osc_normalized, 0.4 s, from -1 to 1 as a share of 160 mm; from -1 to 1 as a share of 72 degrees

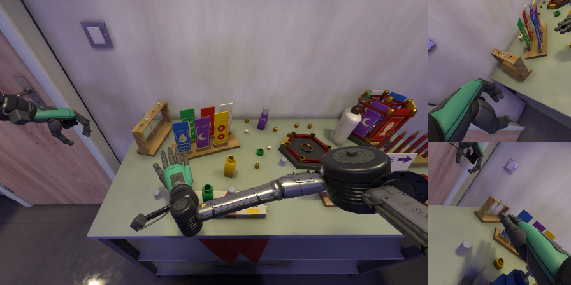R 433 132 871, 44 15 -89, 83 30 46, 30, tips 55 104 75, 27 143 97, 4 153 102, -18 145 98, -40 123 85. L 543 459 967, 1 0 -100, -86 50 -1, 38, tips 15 -20 125, 23 -74 125, 6 -73 125, -10 -40 66, -21 -39 60. Base. Head 0 40. Camera 115 0 1361, 72 0 -70, 0 -100 0

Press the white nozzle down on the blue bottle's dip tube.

[-0.004, -0.001, -0.026, 0.001, -0.004, 0.000, 0.38, 0.000, 0.000, 0.000, 0.000, 0.000, 0.000, 0.000, 0.000, 0.000, 0.000, 0.000, 0.000, 0.000, 0.000, 0.000, 0.000, 0.000, 0.000, 0.000, 0.000, 0.000, 0.21, 0.000, 0.000, 0.000, 0.000, 0.000, 0.000, 0.000, 0.000, 0.000, 0.000, 0.000, 0.000, 0.000, 0.000, 0.000, 0.000, 0.000, 0.000, 0.000, 0.000]
